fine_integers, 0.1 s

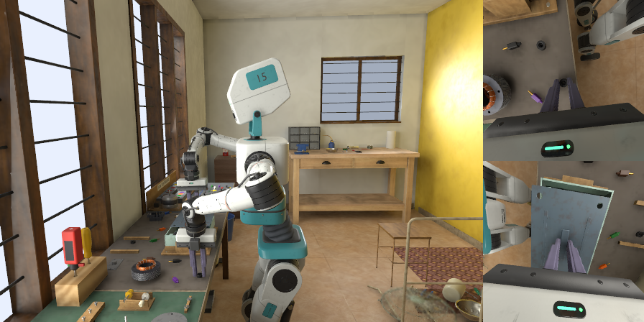R 349 -10 116, -3 1 -100, 100 4 -3, 17. L 264 326 20, 0 -21 -98, -100 -2 0, 20. Base. Camera 43 1364 576, 6 -99 -15, -100 -6 -2
34915,-1013,11618,-21618,-22393,136,1738,26371,32629,2039,21345,-20909,2233,2045,0,0,0

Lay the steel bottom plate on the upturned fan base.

34619,1519,11118,-21589,-22267,78,0,26358,32619,2019,21347,-20909,2238,86,-8,-2,-1
